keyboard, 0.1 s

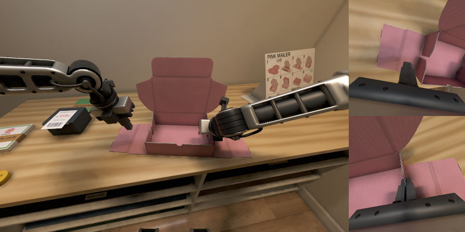R 142 360 335, 2 79 61, 100 0 -4, 2. L -170 307 306, 18 97 18, 98 -18 -3, 0. Base. Head 0 40. Camera 401, 0 64 76, 100 0 0

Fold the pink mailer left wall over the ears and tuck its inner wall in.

R> x2 L> a20 f7 w10 i2 q1 l4
